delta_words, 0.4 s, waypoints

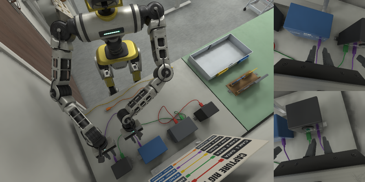R -163 839 -20, 26 86 -43, -86 0 -51, 23. L -23 839 65, 26 86 -44, -86 0 -52, 23. Base. Camera 926, -2 91 40, 100 3 0

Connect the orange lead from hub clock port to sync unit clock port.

R left 17 up 29 away 28 tipaway 0 L left 16 up 30 away 27 tipaway 1 B501500500
